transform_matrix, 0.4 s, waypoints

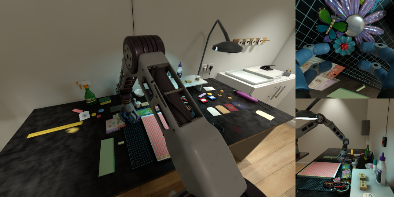R 881 99 760, -21 2 -98, -70 -70 14, 48, tips 18 -32 131, 18 32 131, -18 32 131, -18 -32 131. Camera 316 160 1337, 78 -28 -56, -34 -94 0
matrix: 0.679 -0.704 -0.209 0.881 -0.717 -0.697 0.021 0.099 -0.161 0.135 -0.978 0.760; gripper: 0.048; thumb: 0.018 -0.032 0.131; index: 0.018 0.032 0.131; middle: -0.018 0.032 0.131; ring: -0.018 -0.032 0.131

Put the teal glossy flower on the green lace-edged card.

matrix: 0.679 -0.704 -0.209 0.881 -0.717 -0.697 0.021 0.099 -0.161 0.135 -0.978 0.758; index: 0.018 0.033 0.131
